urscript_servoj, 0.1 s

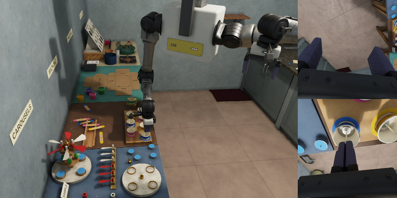R joints -8 9 -30 102 3 -91 86, 293 -109 81, 0 0 -100, -82 -57 0, 1. L joints 147 78 -127 122 109 -100 42, 368 402 627, 0 0 -100, 0 -100 0, 94. Torso joints 597. Base. Camera 1298 408 1000, -76 -39 -53, -47 88 3
servoj([-0.1458, 0.1489, -0.5201, 1.7790, 0.0567, -1.5811, 1.4981]) # right
rq_move(252) # right
servoj([2.5616, 1.3544, -2.2204, 2.1303, 1.9043, -1.7473, 0.7400]) # left
rq_move(0) # left
set_torso([0.597])
set_base([0.000, 0.000, 0.0000])

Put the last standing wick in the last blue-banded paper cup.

servoj([-0.1454, 0.1470, -0.5204, 1.7681, 0.0550, -1.5718, 1.4978]) # right
rq_move(203) # right
set_base([0.000, 0.000, 0.0003])
